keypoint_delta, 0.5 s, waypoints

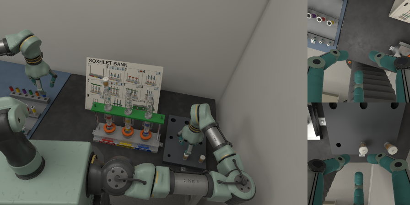R 244 864 522, -1 100 0, 78 0 -63, 37, tips 0 -26 147, 23 13 147, -23 13 147. L -426 738 714, 0 100 0, 76 0 66, 44, tips 0 30 147, 26 -15 147, -26 -15 147. Base. Camera 1008, 8 74 67, 99 -10 0

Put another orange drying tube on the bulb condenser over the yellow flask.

R512583498498501503505501498t500500500i500501500m500500500 L500500500503501503496501497t500500500i500500500m500500500 B500500500
